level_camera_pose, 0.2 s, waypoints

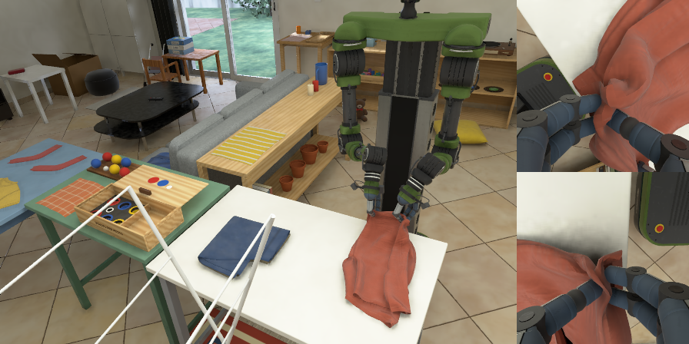R 372 994 1246, 10 99 -6, 49 0 87, 1, tips 0 -8 142, 12 10 144, -12 10 144. L 466 980 1180, -10 99 3, -90 -7 -43, 0, tips 0 8 142, 12 -9 143, -12 -8 143. Base. Camera 1852, -5 52 85, 100 9 0
R593749562510599494549500587001t500500500i500500500m500500500 L616745545490599503410493457000t500500500i500500500m500500500 B500500500

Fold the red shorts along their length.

R592752564510599494549500587000t500521488i500483492m500484493 L616748548490599502410491457000t500479488i500516493m500514493
